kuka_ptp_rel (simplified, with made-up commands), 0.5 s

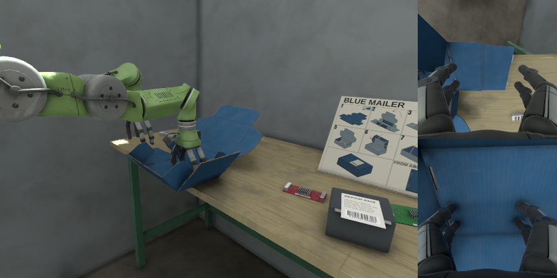R joints -16 34 35 22 35 -108 -39, 634 -37 817, 3 0 -100, 0 100 0, 110, tips 18 -63 147, 18 63 147, -18 63 147, -18 -63 147. L joints 3 1 66 41 47 -130 -45, 576 221 880, 9 0 -100, -1 100 0, 111, tips 18 63 146, 18 -63 146, -18 -63 146, -18 63 146. Torso joints 681. Base. Camera 169 -699 1165, 62 74 -28, 77 -64 1

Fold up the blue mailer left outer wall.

R: PTP_REL {A1 -0.01, A2 0.12, A3 -0.11, A4 -0.06, A5 -0.04, A6 0.06, A7 -0.02}
R: GRIP(108.5)
L: PTP_REL {A1 -3.52, A2 -32.86, A3 -0.73, A4 34.45, A5 -24.65, A6 27.59, A7 5.46}
L: GRIP(110.5)
